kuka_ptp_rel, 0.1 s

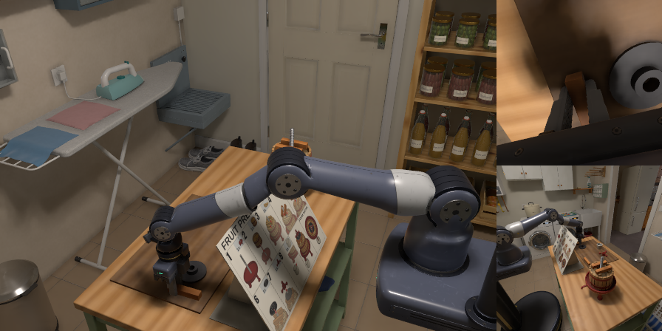R joints -20 85 27 0 68 18, 682 228 23, 0 1 -100, 4 -100 -1, 19. Torso joints 585. Base. Camera 127 928 942, 36 -77 -52, -91 -40 -3

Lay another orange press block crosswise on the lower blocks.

PTP_REL {A1 -0.02, A2 -0.44, A3 0.21, A4 0.00, A5 0.23, A6 0.02}
GRIP(0.0)
